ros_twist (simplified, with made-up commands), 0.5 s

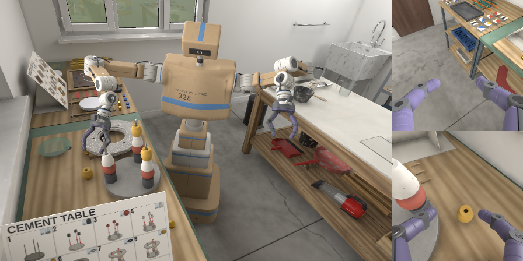R 546 -408 934, 76 -8 -65, -11 -99 -1, 61, tips 0 -39 146, 0 39 146. L 510 374 1104, 77 -1 -64, -1 -100 0, 52, tips 0 34 146, 0 -34 147. Base. Camera 1288 48 1634, -81 -2 -59, -9 99 8

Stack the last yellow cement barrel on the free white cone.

right_twist: {linear: {x: 0.034, y: -0.041, z: -0.098}, angular: {x: -0.01, y: -0.01, z: -0.03}}
right_gripper: {position: 0.062}
right_thumb: {thumb_x: 0.000, thumb_y: 0.000, thumb_z: 0.000}
right_index: {index_x: 0.000, index_y: 0.000, index_z: 0.000}
left_twist: {linear: {x: 0.000, y: 0.000, z: 0.000}, angular: {x: 0.00, y: 0.00, z: 0.00}}
left_gripper: {position: 0.052}
left_thumb: {thumb_x: 0.000, thumb_y: 0.000, thumb_z: 0.000}
left_index: {index_x: 0.000, index_y: 0.000, index_z: 0.000}
cmd_vel: {linear: {x: 0.000, y: 0.000}, angular: {z: 0.000}}
